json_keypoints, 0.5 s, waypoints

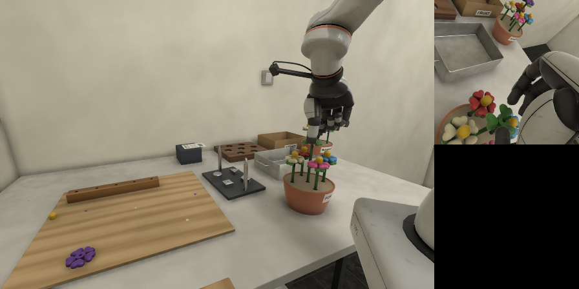R 245 -338 205, 0 0 -100, -23 -97 0, 24, tips 23 35 155, 24 98 157, 9 62 105, -14 58 93, -30 55 84. Base. Camera 290 298 365, 37 -89 -27, -92 -38 -1
{"arm": {"points": [245.3, -338.3, 325.1, 249.7, -317.0, 205.1, 239.8, -359.5, 205.1], "thumb": [23.3, 35.1, 154.9], "index": [23.8, 98.1, 156.8], "middle": [9.0, 61.9, 105.2], "ring": [-14.3, 57.9, 93.3], "little": [-30.4, 54.9, 84.1]}, "base": [0.0, 0.0, 0.000]}

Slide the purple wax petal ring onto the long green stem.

{"arm": {"points": [258.1, -327.7, 363.6, 263.3, -302.9, 243.6, 251.8, -352.4, 243.6], "thumb": [22.3, 30.1, 156.9], "index": [22.8, 103.1, 158.8], "middle": [9.0, 61.4, 104.6], "ring": [-14.3, 57.8, 93.2], "little": [-30.0, 54.9, 84.0]}, "base": [-0.2, 0.1, 0.000]}
